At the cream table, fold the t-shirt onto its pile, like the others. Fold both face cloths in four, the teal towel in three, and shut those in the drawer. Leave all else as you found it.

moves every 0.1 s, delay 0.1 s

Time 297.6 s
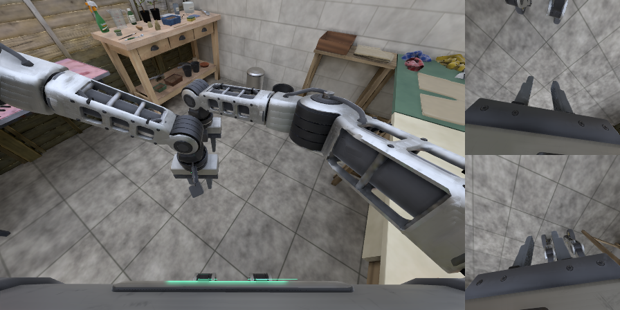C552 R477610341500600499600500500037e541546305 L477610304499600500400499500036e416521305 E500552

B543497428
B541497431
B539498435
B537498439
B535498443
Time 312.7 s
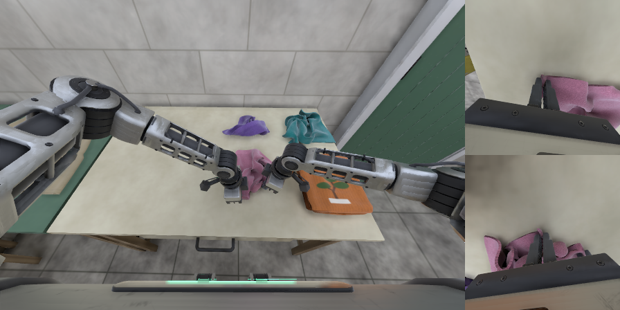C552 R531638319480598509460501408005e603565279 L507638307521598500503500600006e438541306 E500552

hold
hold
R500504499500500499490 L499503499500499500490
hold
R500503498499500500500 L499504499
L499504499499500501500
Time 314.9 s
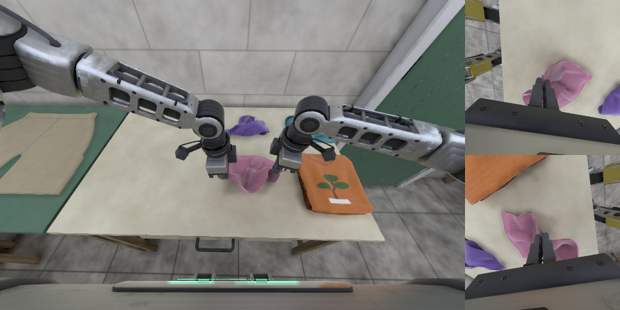C552 R534601315490599502480500402004e606549285 L493601311510599500502500600004e423514303 E500552

R504465496499493497500 L487465506500499503500e489481492
R504465496500494497500 L488466504500500503500e490480491
R504465495500494497500 L489465502501500503500
R503465494501495497500 L490464500502499503500
R502464493502496497500 L491464497502499503500
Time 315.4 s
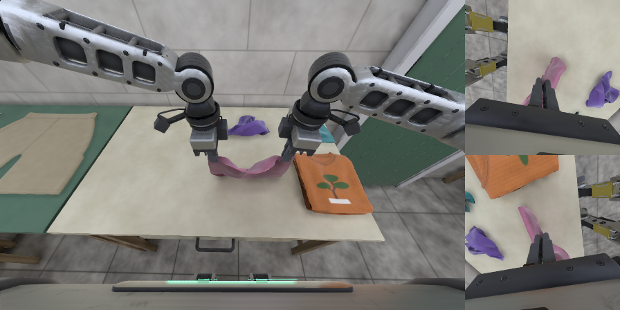C552 R537582313495600501491501400004e606540288 L487582313505600501501499600004e417503297 E500552

R502463492503496497500 L492464495503500502500
R503464491504496498500e502473502 L493464493504500502500e493478486
R502465490504496498500e503465499 L493465492504500502500e495478485
R502471491503497498500e502468498 L495471492503500502500e496483488
R501479494e500479499 L497480494e497489492
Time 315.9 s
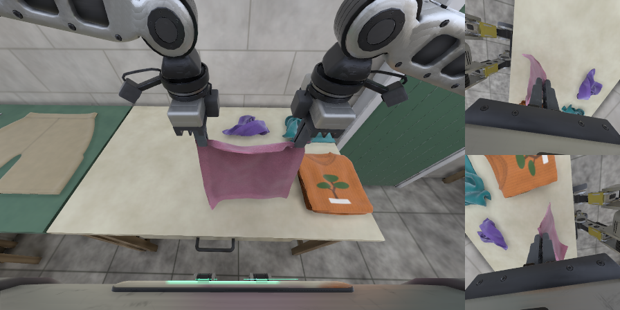C552 R538563308499600508498508400004e606526289 L483563309501600507501493600004e413493290 E500552

R501490497500499499500 L499490497501499501500e499494496
hold
R500500500 L500500500
hold
hold
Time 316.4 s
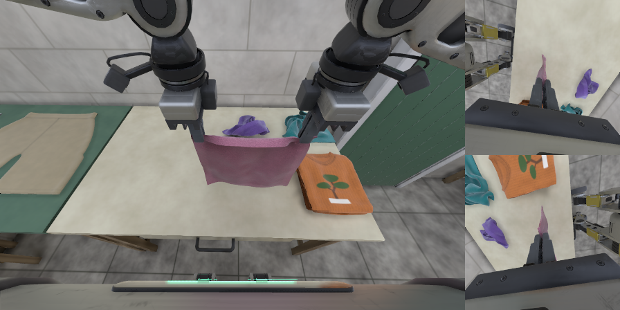C552 R538560307500600508499508400004e606523289 L483560308500600508501492600004e413491289 E500552

hold
hold
hold
hold
hold
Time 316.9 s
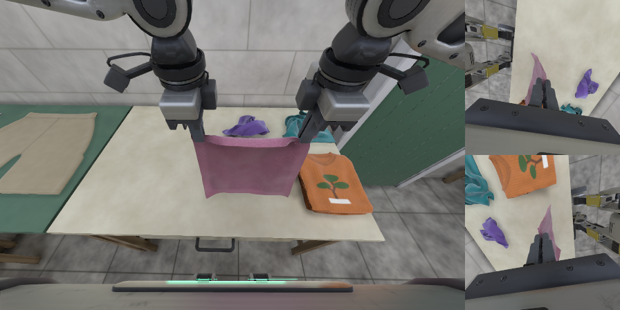C552 R538560307500600508499508400004e606523289 L483560308500600508501492600004e413491289 E500552

hold
hold
hold
hold
hold
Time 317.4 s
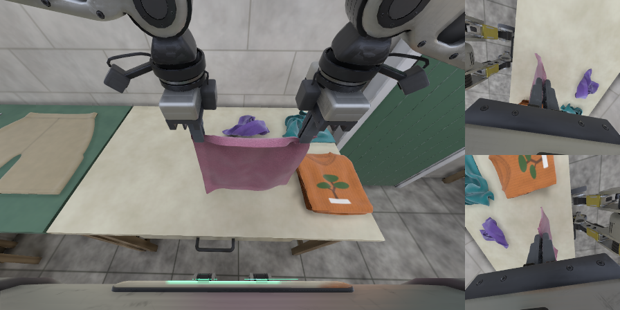C552 R538560307500600508499508400004e606523289 L483560308500600508501492600004e413491289 E500552

hold
hold
hold
hold
hold
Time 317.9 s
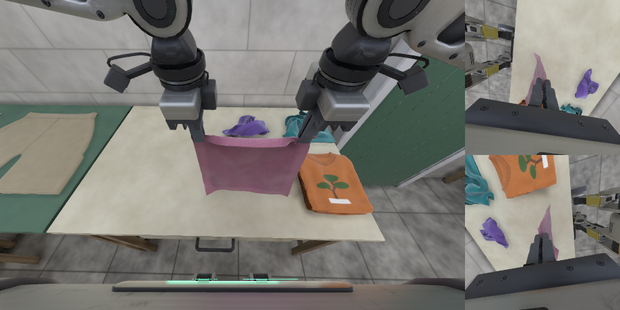C552 R538560307500600508499508400004e606523289 L483560308500600508501492600004e413491289 E500552

hold
hold
hold
hold
hold
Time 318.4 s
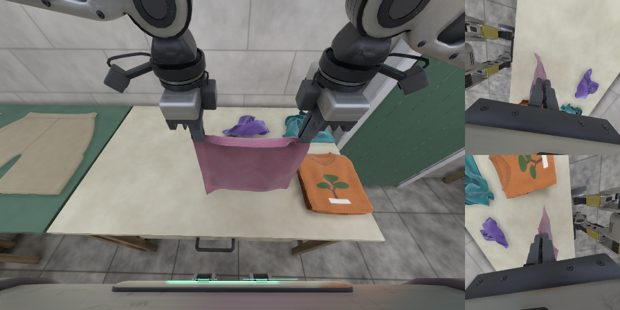C552 R538560307500600508499508400004e606523289 L483560308500600508501492600004e413491289 E500552

hold
hold
hold
hold
hold
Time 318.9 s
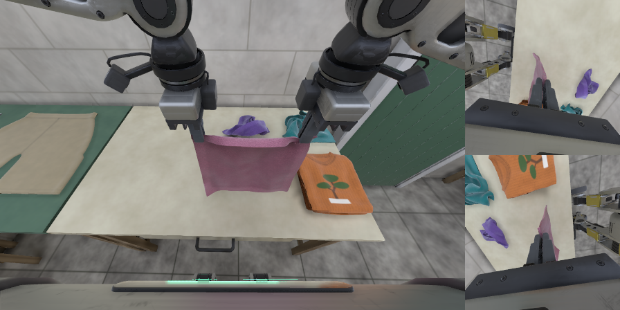C552 R538560307500600508499508400004e606523289 L483560308500600508501492600004e413491289 E500552

hold
hold
hold
hold
hold
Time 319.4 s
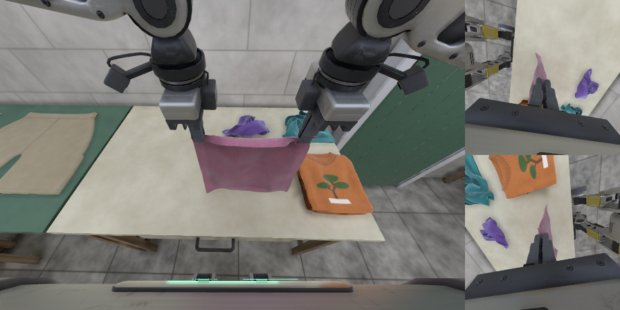C552 R538560307500600508499508400004e606523289 L483560308500600508501492600004e413491289 E500552

hold
hold
hold
hold
hold
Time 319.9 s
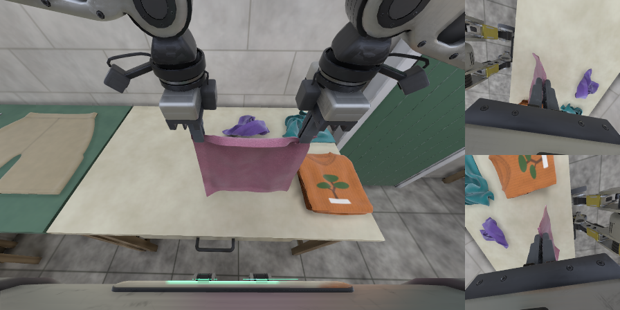C552 R538560307500600508499508400004e606523289 L483560308500600508501492600004e413491289 E500552

hold
hold
hold
R503500506 L503500506
R506501513 L506500514500500500500
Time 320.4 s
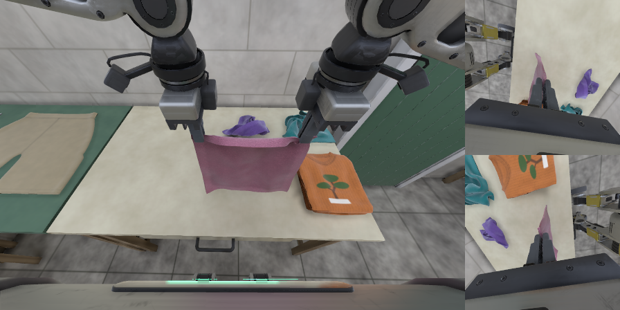C552 R538560308500600508499508400004e607523289 L483560309500600508501492600004e414491290 E500552

R510502521 L509502521499500500500
R513503526499500500500 L510503526
R513505528 L510505527499500500500
R511506528499499500500 L509506527e515506510
R509507527 L508508527500500500500e515506509
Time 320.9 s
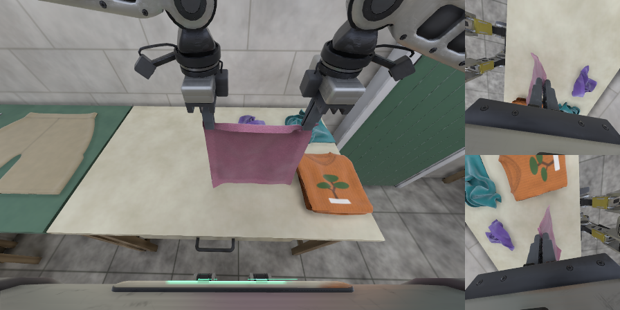C552 R544563322500600506499506400004e607526288 L488562322500600506501494600004e421495295 E500552

R508508526500500500500 L507509527500500500500e514509509
R507509526499500500500 L506510526499500500500e513511509
R505510526 L504510526e513511509
R503511526499500500500 L502510526499500500500e512511508
R502512526499500500500 L501512526499500500500e512513508
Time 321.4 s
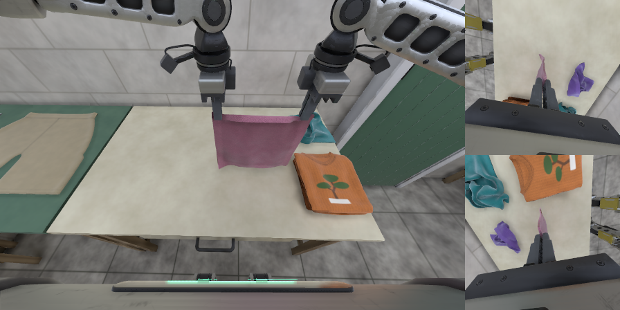C552 R547568336500600504499504400003e604528291 L491567336500600503501497600004e428501300 E500552

R501514526498500500500 L501515526498500500500e513515508
R501516523498500500500 L500517523498500500500
R500516509 L500516509
R499515493499500500500 L500515493499500500500
R500513478 L499513479
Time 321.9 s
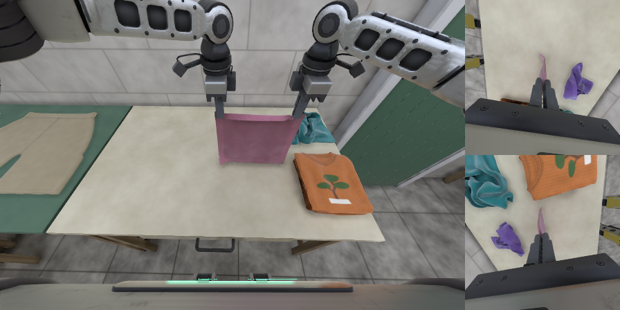C552 R547576343500600500499500400003e600531294 L491576343500600500501500600004e432507303 E500552

R500513471 L499512471
R500512470 L499511469e489495496
R500511471 L499511471e492495497
R500510472 L500510472e492496497
R500510472 L500509472
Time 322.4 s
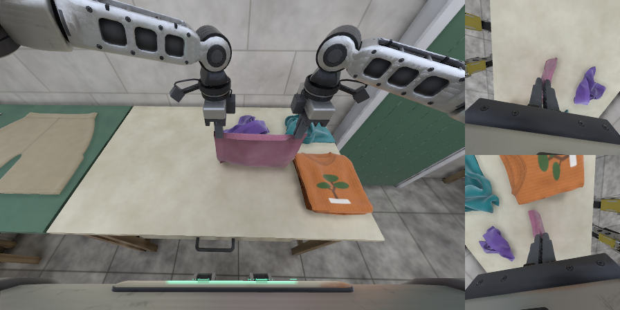C552 R547582328500600501499501400003e607535287 L491582328500600500501500600004e427506301 E500552

R499510473 L499510473
R499510473 L499511473
R500512473e509500490 L499512473
R500512474e509500490 L500511473
R500512474e508503490 L499512474
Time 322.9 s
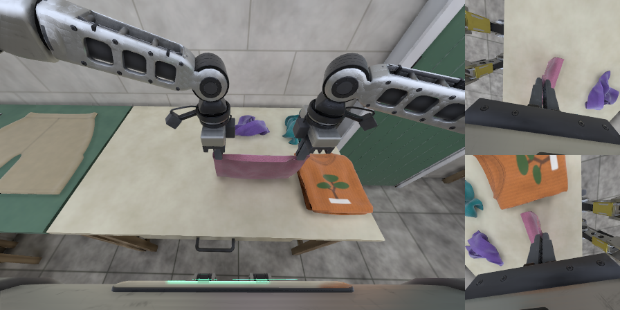C552 R547588313500600500499500400003e613536282 L491588313500600500501500600004e425506301 E500552

R500513474e507506490 L499512474
R499513474 L499513473
R500512473 L500512472e505499501
R500512470 L499512470e507499501
R500511468 L499511468e508500502
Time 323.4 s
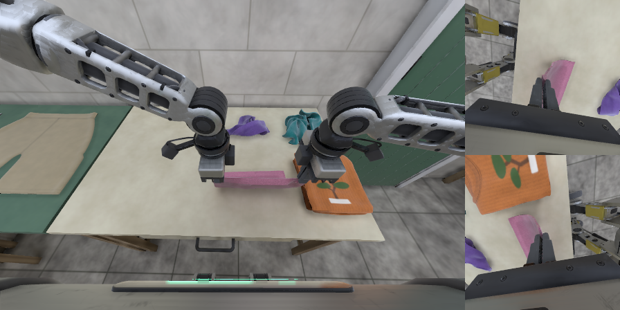C552 R547595298500600500499500400003e616539276 L490595298500600501501499600004e426506301 E500552

R499512469 L499512469
R500513474 L499513474
R500517483 L500516483
R500519491 L500519491
R500519498 L500519498
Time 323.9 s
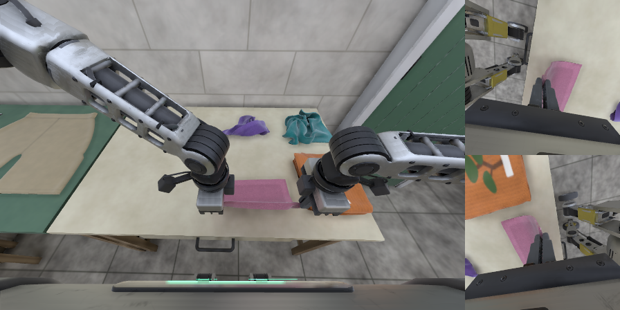C552 R547603286500600500499500400003e618543273 L490603287500600500501500600004e431510304 E500552

R500516502 L500516502
R500509502 L500510502
R500503501 L500503501
hold
hold
hold
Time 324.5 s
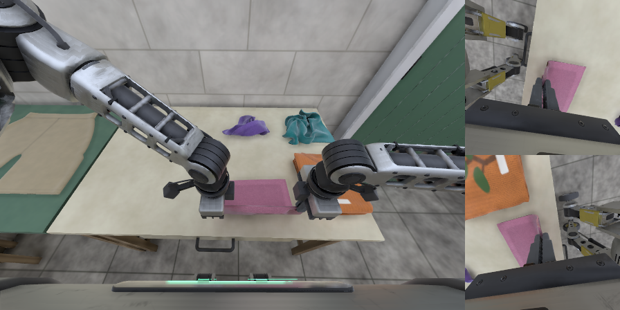C552 R547608287500600500499500400003e618545273 L490607287500600500501500600004e432513305 E500552

hold
hold
hold
R501500505 L499502504499499500500
R501501510 L499504508
R501503515500499500500 L498506513
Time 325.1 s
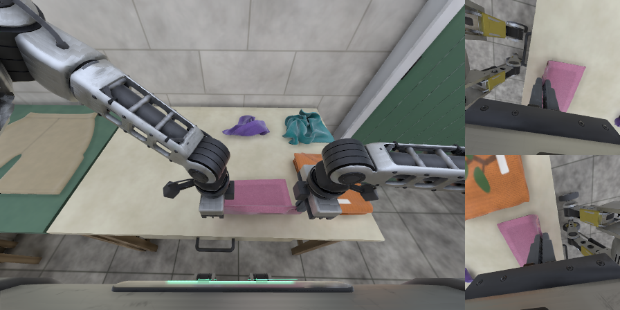C552 R547608289500600500499500400003e617545273 L490608289501600500501500600004e431514305 E500552

R501504518 L498508516500499501500
R501506520500499499500 L498510517500498501500e501504501
R501507519500499499500 L498511516
R501509518 L499511515500499500500
R502511516500499500500 L498513514
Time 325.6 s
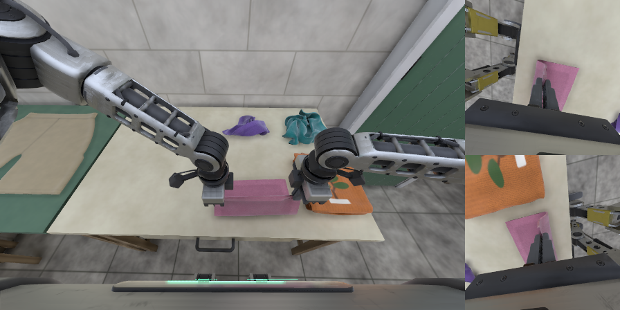C552 R547611298500600500501500400003e615546276 L490613297500600499499501600004e431517305 E500552

R502513515 L498514513
R502515514 L498515513500499501500
R502517514501499499500 L499515512
R502517514 L499515512500499500500
R502517514 L498516512e500514501
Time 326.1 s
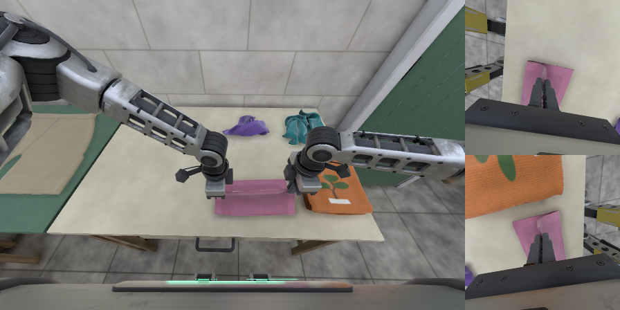C552 R547618306500600500502500400003e612549278 L490620304500600499498501600004e431523306 E500552

R502517514 L498516512e495520500
R502517513e494505506 L498516511
R502517513 L498515511
R502516514 L498514511
R502517512 L498515511
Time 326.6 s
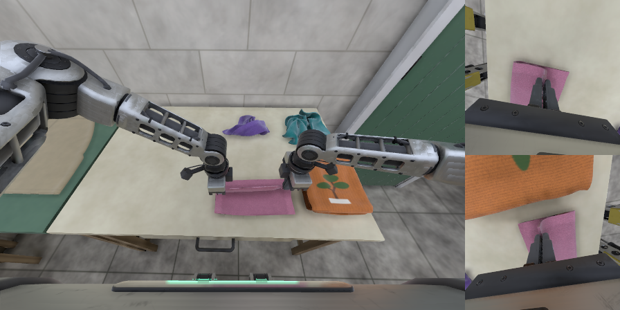C552 R547627313499600500502500400003e608552281 L489628310501600499498501600004e431531306 E500552

R502517512 L498516511
R503517512 L498515510
R503514510 L499512507
R503510507 L499509505e500511499
R503506503 L498506502e499509499
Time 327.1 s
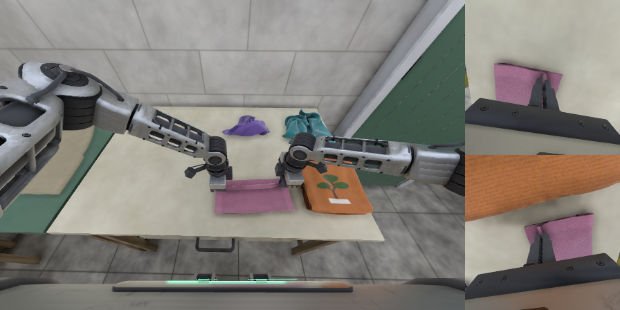C552 R547635319499600500503500400003e605555283 L489635315501600499498501600004e432537306 E500552

R502503501 Le498505499
hold
L498503500
R503502500500500499511 L498503500501500501510
R503503501 L498503500
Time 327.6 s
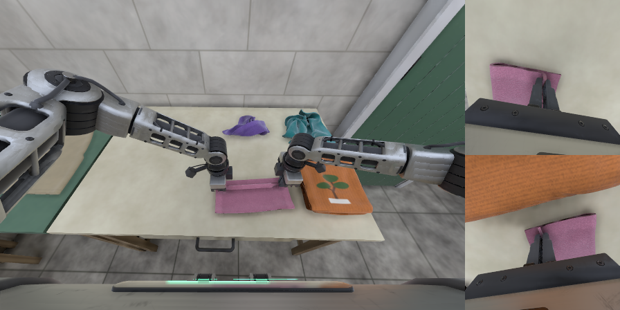C552 R547636320499600501503501400004e605555283 L489636316501600499497501600005e432538306 E500552

R502503502500500500516 L499503502500500501514
R499502505 L500502506
R499502509 L500502509
R499502511 L500501513
R500501513 L500501515
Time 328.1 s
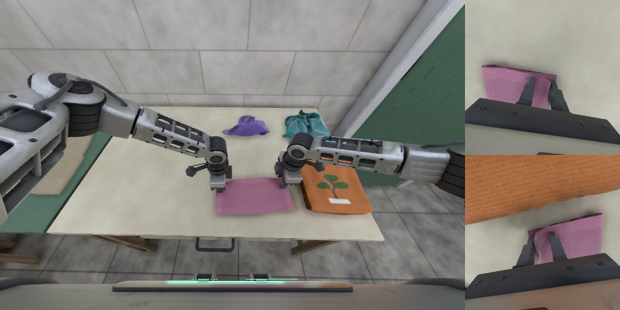C552 R548637323500600501502501400028e603556285 L489637318500600499497501600028e433539306 E500552

R500500513 L500501516
R500500513 L500501517
R499500513 L500500517
R499499513500500500503 L500498515501500500503
R500493510 L500493512
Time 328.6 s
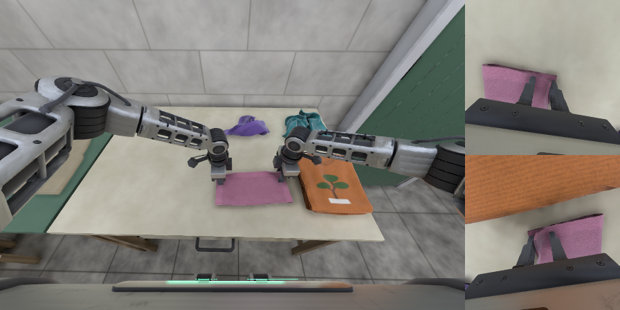C552 R547637330500600500503500400028e600556287 L489637327500600499497501600028e434540305 E500552

R500485507500500500503 L500486508500500500503e498489501
R500477503 L500477503e497482502
R500473499 L500473499
R500482498 L500482498
R500494499 L500494499
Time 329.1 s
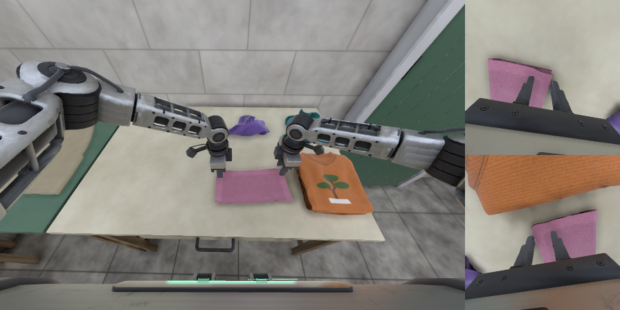C552 R547626332499600501503501400034e602552288 L488627329500600499498501600034e432533306 E500552

hold
hold
R497499502500496500500 L498499497500496499500
R493497505500492500500 L496498494501492499500
R488495508499488501500 L494497492501488498500
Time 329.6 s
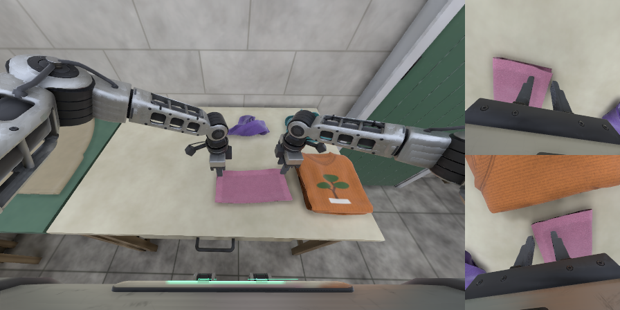C552 R546626332500600500507500400034e600552289 L488626328500600499494501600034e430532306 E500552

R486494509499486502500 L493497489501485498500
R484493509499484502500e487496511 L492496489501484498500
R484494509499484502500e487495511 L493496489501484498500
R483495508499484502500 L493497489501484498500
R483496507499484502500 L494499489500484498500
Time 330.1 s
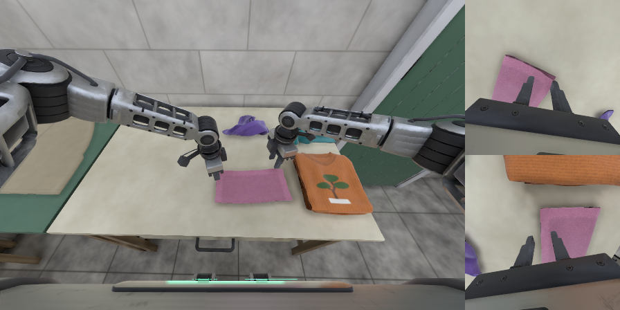C552 R538623337497600498533499406034e594550294 L484624323504600503466499594034e423530304 E500552

R482496506499483502500 L495498489500483498500
R482497505499483503503 L496499490501483498500e491497497
R481498504499484503500 L497499491501484498500e494495498
R481498503499484502500 L498499491501484498500
R481499502499484501500 L498500491501484498500
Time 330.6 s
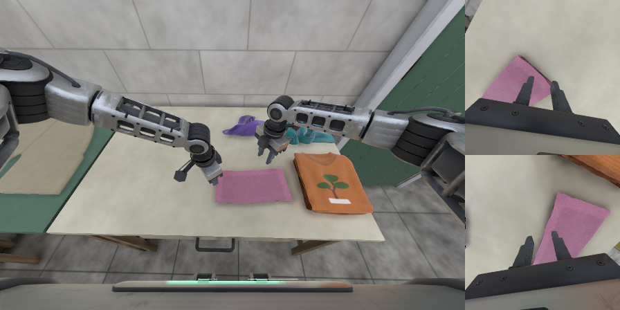C552 R528621340493600494561499421037e585550298 L482623317507600506439499579034e419529302 E500552

R480500501499484502500 L499500491501484498500
R480501500499484502500 L501500491501483499500
R480501499499484501500 L502501491501483499500
R479501498499483500500 L503502491501484499500
R478502498499483500500 L502502491501484499500
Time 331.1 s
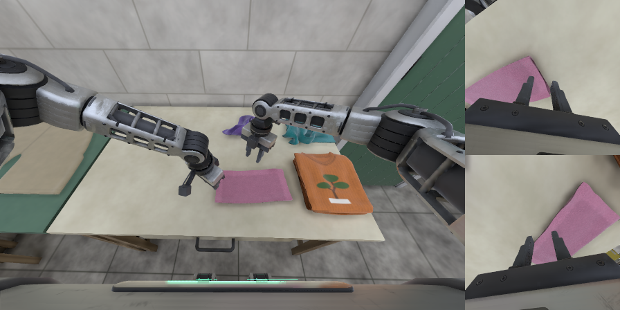C552 R518621340494599490582499443037e575551302 L482623313507599510418500557034e417531302 E500552

R477503497499484501500 L503503491502483499500
R477504496498484501500 L504503491502483500500
R476505496498484501500 L505504492501484500500e506507502
R476505495499484501500 L505504494501484499500e507506502
R475506494499484501500 L505505495501483499500
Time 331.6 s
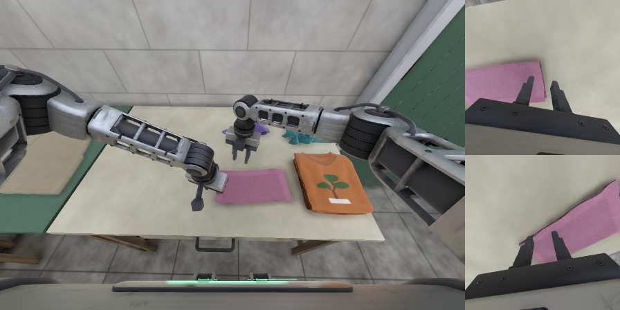C552 R505623338496599485596499471037e562553304 L484625308504599515404499529034e420536302 E500552

R474507494499484500500 L504506495501483499500
R472511493499485500500 L504509498501485500500
R472515492499486500500 L504512500501487500500
R476517492499489501500e471505494 L504513502501490500500
R482517493500493501500 L503512502500493500500
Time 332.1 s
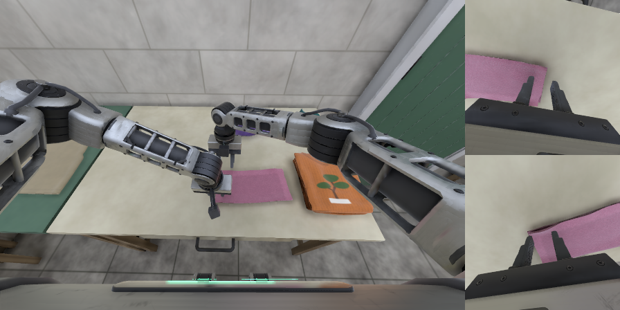C552 R491629334500598482600499499037e545556302 L487630307500598517400500502034e423542303 E500552

R490511496 L502508501500497500500
hold
hold
hold
R500507497 L500507498
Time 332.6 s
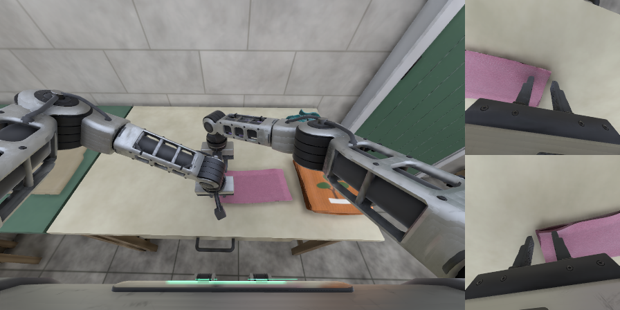C552 R487633332500598482600500503037e542557301 L487633307499598518400500497034e424544303 E500552

R501512494 L500512496
R501510495 L500510497
hold
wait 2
L500501500
R500502500 L500502500
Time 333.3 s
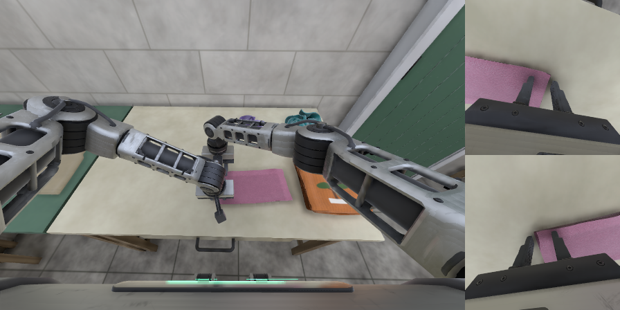C552 R487636331500598482600500502037e542559300 L487636306500598518400500498034e425547302 E500552

R500503499 L500503500
R500503499 L500503500
R500503499 L500503501
R500504499 L500503501
L500502500500499500503
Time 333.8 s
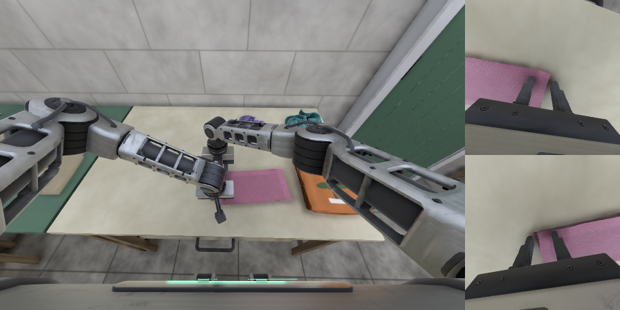C552 R487637330500598483600500503037e542559300 L487637306500598518400500498034e425547302 E500552

R500503499 L500503501500499500503
hold
L500502500
hold
R500504499
R500504499500500500494 L500503501500500501494
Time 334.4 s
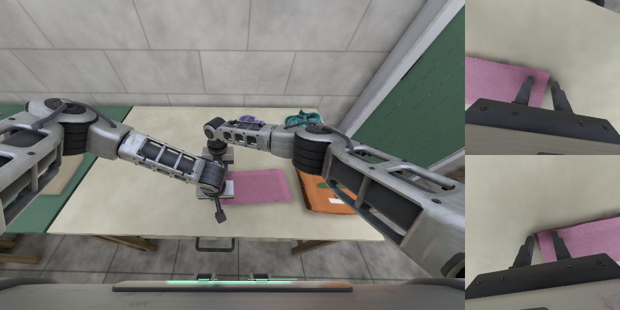C552 R487637331501599483600500503037e542560300 L487637307500598518400501497037e425547302 E500552

R500503499
hold
L499503500500500500500
R499503499499500501492 L499503500500500500493
hold
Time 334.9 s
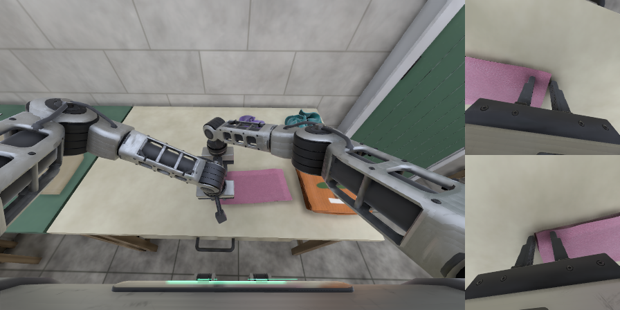C552 R487637331501599483600499503024e542559300 L488637307500598518400501497024e425548302 E500552

hold
hold
R499504499500500500495 L498502501500500501494
hold
L498503501
hold
